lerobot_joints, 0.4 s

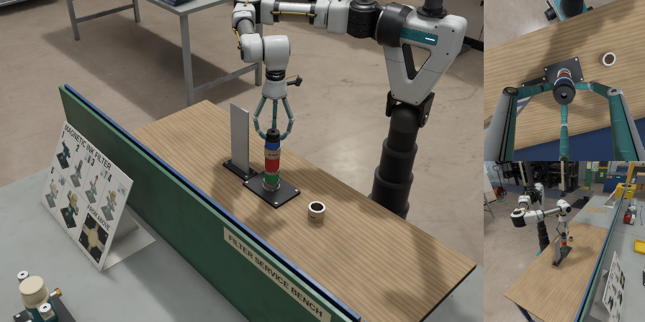R joints 88 73 -87 117 -90 91 -167, 399 -292 1058, 0 0 -100, 86 52 0, 50, tips 0 -31 200, 27 15 200, -27 16 199. Torso joints 456. Base. Camera 1524 459 1968, -63 -49 -60, -61 79 -1
{"j1.pos": 88.2, "j2.pos": 72.6, "j3.pos": -86.7, "j4.pos": 117.2, "j5.pos": -90.2, "j6.pos": 91.5, "j7.pos": -166.6, "grip.pos": 28, "thumb_x.pos": 0.0, "thumb_y.pos": -31.1, "thumb_z.pos": 199.8, "index_x.pos": 27.3, "index_y.pos": 15.4, "index_z.pos": 199.8, "middle_x.pos": -27.2, "middle_y.pos": 15.6, "middle_z.pos": 199.3, "t1.pos": 455.9, "forward.pos": 0.0, "left.pos": 0.0, "turn_left.pos": 0.0}

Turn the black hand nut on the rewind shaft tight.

{"j1.pos": 88.1, "j2.pos": 72.6, "j3.pos": -86.6, "j4.pos": 117.2, "j5.pos": -90.2, "j6.pos": 91.4, "j7.pos": -163.0, "grip.pos": 20, "thumb_x.pos": 0.0, "thumb_y.pos": -22.3, "thumb_z.pos": 199.8, "index_x.pos": 19.7, "index_y.pos": 11.3, "index_z.pos": 199.8, "middle_x.pos": -20.3, "middle_y.pos": 12.1, "middle_z.pos": 199.3, "t1.pos": 455.9, "forward.pos": 0.0, "left.pos": 0.2, "turn_left.pos": 0.0}
